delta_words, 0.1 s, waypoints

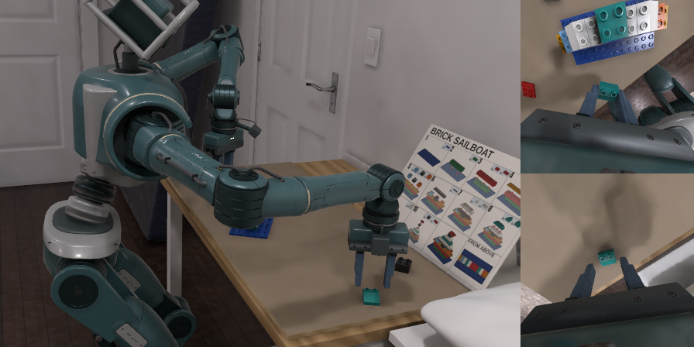R 256 590 1073, 1 100 1, 100 -1 -6, 46. L -69 531 1482, 0 100 0, -56 0 -83, 31. Base. Camera 650, 2 33 94, 100 -5 0

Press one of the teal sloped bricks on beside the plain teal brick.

R right 0 L right 23 up 29 near 2 cw 16 close 10 B500500500
